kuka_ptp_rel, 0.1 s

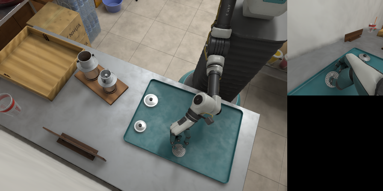R joints 30 -2 58 -40 -44 101, 673 -268 49, 61 19 -77, 36 -93 6, 15, tips 15 26 124, 15 68 125, 6 44 74, -10 41 66, -22 39 60. Torso joints 379. Base. Camera 902 -380 943, -44 -10 -89, -21 98 0

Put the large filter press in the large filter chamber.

PTP_REL {A1 0.37, A2 0.04, A3 -1.35, A4 -0.71, A5 0.73, A6 1.00}
GRIP(15.2)
